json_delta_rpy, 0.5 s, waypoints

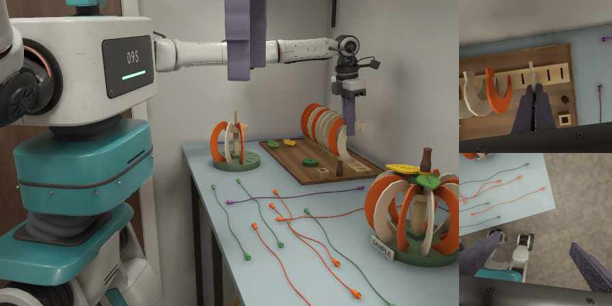R 396 -191 404, 0 0 -100, 0 -100 0, 128. L 582 573 121, 10 4 -99, 42 -91 0, 3. Base. Camera 487 -731 459, -20 93 -30, 98 21 -2

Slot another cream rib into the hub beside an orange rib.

{"left": {"position": {"x": -6.1, "y": 1.1, "z": 32.6}, "rotation": {"roll": 0.2, "pitch": 0.2, "yaw": -0.2}, "grip": 0.00}, "base": {"forward": -0.2, "left": 0.1, "turn_left": 0.0}}
